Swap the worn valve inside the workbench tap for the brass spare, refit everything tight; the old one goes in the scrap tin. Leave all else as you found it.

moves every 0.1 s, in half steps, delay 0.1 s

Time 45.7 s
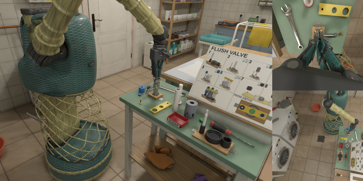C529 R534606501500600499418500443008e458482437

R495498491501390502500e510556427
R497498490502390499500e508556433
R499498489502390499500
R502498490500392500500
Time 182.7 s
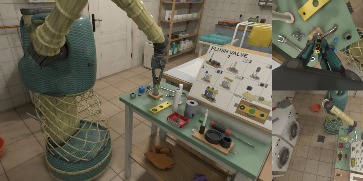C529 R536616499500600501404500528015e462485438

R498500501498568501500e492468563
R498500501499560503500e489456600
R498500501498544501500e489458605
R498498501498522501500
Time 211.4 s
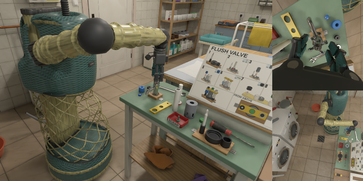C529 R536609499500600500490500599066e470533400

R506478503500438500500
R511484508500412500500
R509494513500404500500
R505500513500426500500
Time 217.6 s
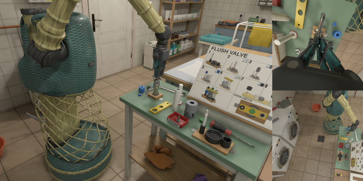C529 R538605501500600500433500574008e454467472

R500496500500500500509
hold
hold
R499502503500494500500e501504488
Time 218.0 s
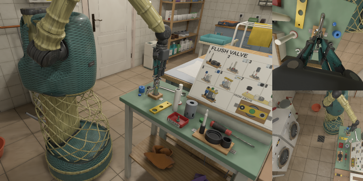C529 R538605501500600500433500574017e453467472

R497502504500476500500e507512453
R495502503500454500500e510518432
R494502501500424500500
R491502505500400500500
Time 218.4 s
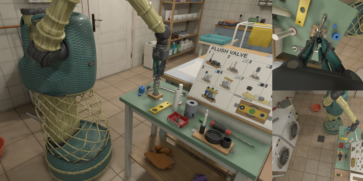C529 R538605501500600500421500561017e455469463

R488500504500392500500
R488500499500390500500
R489500497500390500500
R489500497500390500500
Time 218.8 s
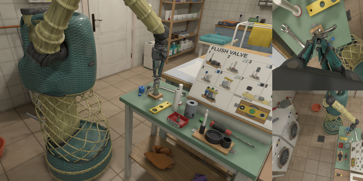C529 R536605502500600500401500487017e457477444

R491500496500392500500
R492500493501392502500
R494500492501390502500e508554433
R495502491500390500500
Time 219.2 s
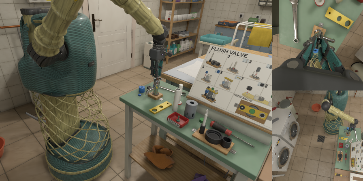C529 R534605501500600500442500419017e459488427

R497500490500390500500
R501500488500392500500
R502502487501394502500
R504502491501394502500
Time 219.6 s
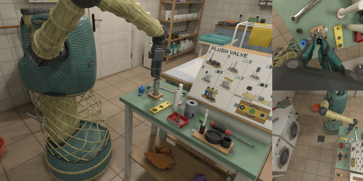C529 R533605498501600500521500402017e461500414

R506500495500394500500
R508500494500396500500
R509500495500396500500
R510500497500396500500
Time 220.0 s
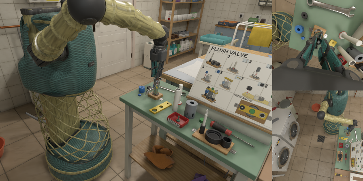C529 R534605496500600500584500446017e463512406

R511500499500396500500
R510500502500396500500
R509502504500396500500
R510500506500394500500
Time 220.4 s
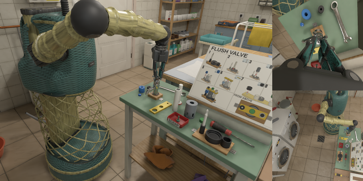C529 R536605496500600500599500512017e466521402

R508500507500394500500
R506500508500396500500
R505500509500396500500
R504500512500396500500
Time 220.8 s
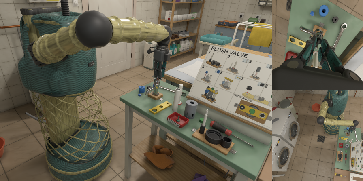C529 R538605497500600500553500585017e469529401

R502500512500396500500
R499500512500394500500
R497502511500394500500
R494502510500396500500
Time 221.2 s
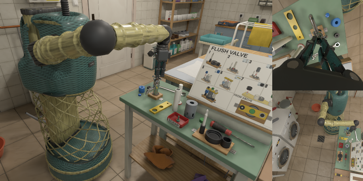C529 R539605499500600500488500599017e472535401

R496502509500412500500
R497500504500452500500
hold
hold
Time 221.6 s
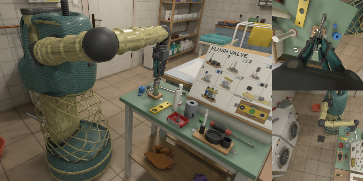C529 R538605501500600500426500568017e473539400

hold
R501500502500500500489
hold
hold
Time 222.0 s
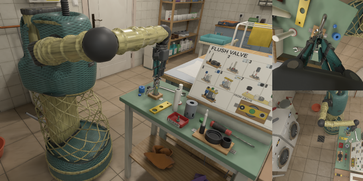C529 R538605501500600500426500567011e473539400

hold
hold
R500500500500500500497
hold
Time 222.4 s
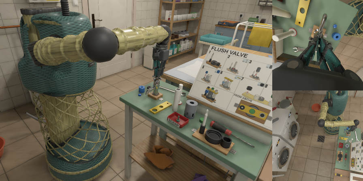C529 R538605501500600500426500567008e473539400

hold
R502500499500520500500
R503500496500542500500e497496499
R503500494500570500500
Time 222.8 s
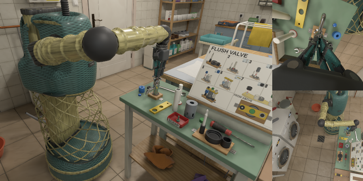C529 R538605501500600500433500575008e473539400

R503500492500592500500
R502500490500602500500
R500500491500604500500
R497500490498606501500
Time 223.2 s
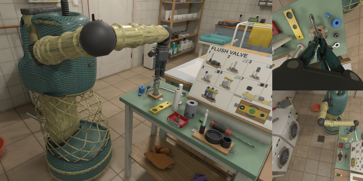C529 R539605499500600501495499600008e471535400

R495500491498606501500e490472503
R494500492498604501500
R492500493500604500500
R491500496500604500500
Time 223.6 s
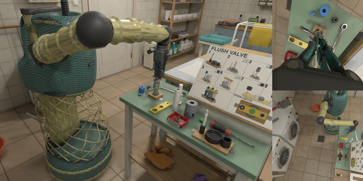C529 R538605497500600500568500573008e469528401

R489500497500604500500
R490500498498604501500
R489500501498604501500
R490500503500606500500
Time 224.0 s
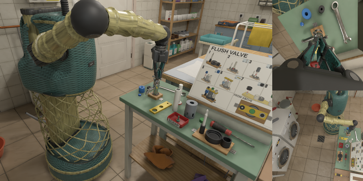C529 R536605496500600500600500504008e465520403

R489500506500606500500
R490500507500604500500
R493500508500604500500
R494500510500606500500
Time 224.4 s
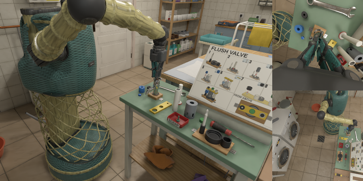C529 R534605497500600500573500432008e463510407

R495500512500608500500
R498500513500608500500
R500500513500610500500
R502500512500610500500
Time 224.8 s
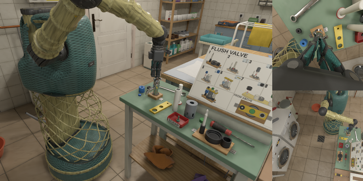C529 R533605499500600500501500400008e461499415

R504500512500610500500
R506500511500610500500
R509500509500610500500
R511500508500610500500
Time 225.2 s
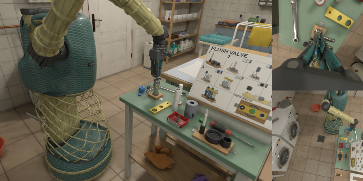C529 R534605501500600500434500425008e459488428

R510500506500608500500
R511500503499608498500
R512500501497610499500
R511500499498610501500
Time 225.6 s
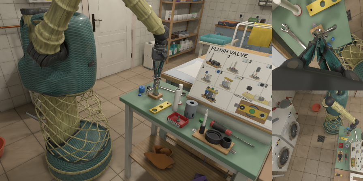C529 R536605502500600500400500508008e457478444

R510500497500610500500
R509500495499596498500e488470585
R504500498499554498500e493482556
hold
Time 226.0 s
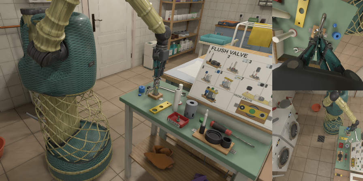C529 R538605501500600501428499569008e455470462

R500500500500502500500
hold
hold
hold
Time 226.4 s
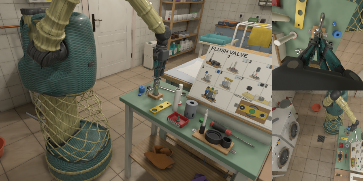C529 R538605501500600500434500575008e455469464

hold
R499500503
hold
R499502503
hold
hold
R499502503500500500509
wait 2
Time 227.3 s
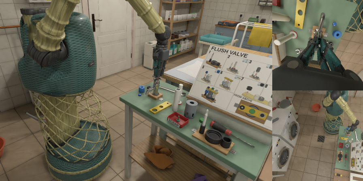C529 R538606501500600500434500575016e455469465

R500500500
R500498500500494500500
R498498501500476500500
R496498502500452500500
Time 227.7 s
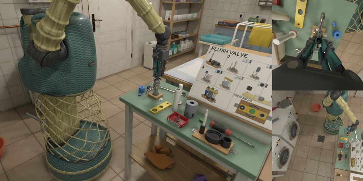C529 R538606501500600500431500572017e455469464

R493498504500422500500
R489500506500400500500
R488500504500392500500
R489500501500392500500
